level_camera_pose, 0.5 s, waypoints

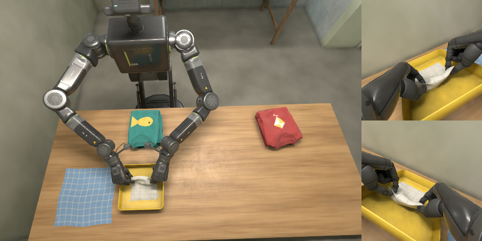R -258 1038 141, 40 90 -18, 14 -25 -96, 0, tips 14 40 125, 17 53 126, 6 45 63, -10 43 56, -22 42 51. L -157 1039 148, -39 90 -21, 6 26 96, 0, tips 15 -40 123, 18 -55 124, 6 -45 63, -10 -43 56, -22 -42 51. Base. Camera 1074, -1 91 42, 100 1 0
R435760285540590482514475404000t500500500i500500500m500500500r500500500l500500500 L461760287461590479506526596000t500500500i500500500m500500500r500500500l500500500 B500500500

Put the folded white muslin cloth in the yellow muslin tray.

R435760286540589480514472405000t503523490i503476489m500499501l501499501 L461760288461589477506527596000t502485494i501515493m500501500
